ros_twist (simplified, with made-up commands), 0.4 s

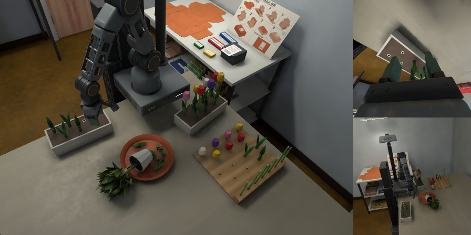R 138 -305 186, 1 -1 -100, 78 -63 1, 57. Base. Camera 894 -476 1058, -49 41 -77, 59 81 5

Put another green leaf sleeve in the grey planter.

twist: {linear: {x: 0.165, y: 0.180, z: -0.014}, angular: {x: 0.02, y: 0.02, z: 0.06}}
gripper: {position: 0.057}
cmd_vel: {linear: {x: 0.000, y: 0.000}, angular: {z: 0.000}}
